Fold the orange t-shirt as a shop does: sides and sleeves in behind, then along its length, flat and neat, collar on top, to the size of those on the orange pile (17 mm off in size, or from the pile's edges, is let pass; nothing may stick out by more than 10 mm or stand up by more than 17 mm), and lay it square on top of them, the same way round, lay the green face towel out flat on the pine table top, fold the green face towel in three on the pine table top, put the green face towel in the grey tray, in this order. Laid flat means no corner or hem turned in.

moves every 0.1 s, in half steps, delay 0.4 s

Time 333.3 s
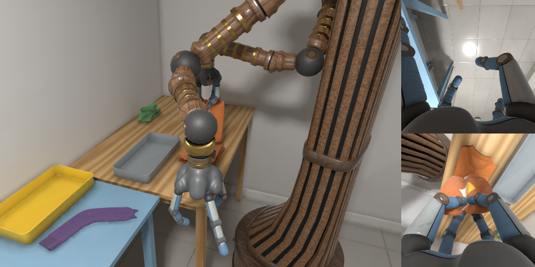C528 R510630564500600500426500568011t500484676i515496675m499515676r487501675e607569528 L502648403500600500590500544055t500537679i646500657m500463678r358500661e490569506

R476500431499518502500e484470488 L538498490e494490475
R478500436499516502500 L537498491500496500500e497494479
R480500444499516502500 L537498493500494500500e504502482
R483500452499516502500 L536498495500494500500e506504483
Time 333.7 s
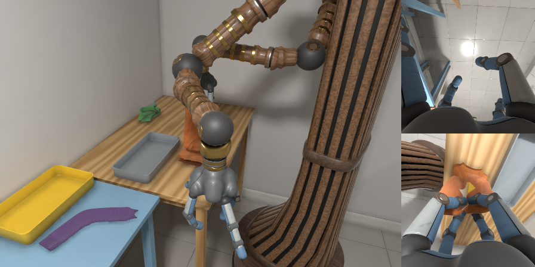C528 R503631547501600500438500578011t500484676i515496675m499515676r487501675e605561523 L511648400500600500588500547055t500537679i646500657m500463678r358500661e492571502

R488502461499516502500 L533498496500496500500e505504485
R490502466499512502500 L531498495500496500500e503500484
R493502472499508502500 L529498496500496500500e495492482
R494506480 L526498497500496500500e493490483
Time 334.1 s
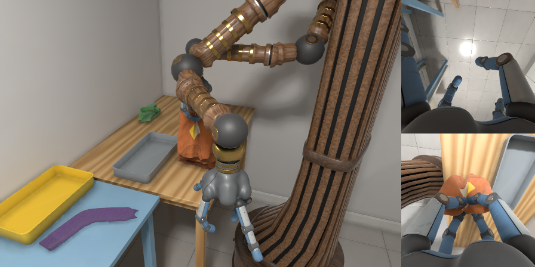C528 R497631532500600500449500586011t500484676i515496675m499515676r487501675e601555521 L519648398500600500586500551055t500537679i646500657m500463678r358500661e491570498

R497512483 L525498499500496500500e498496486
R498516486 L524498501e503500490
R499518488 L522498500500496500500
R498516490 L520498501
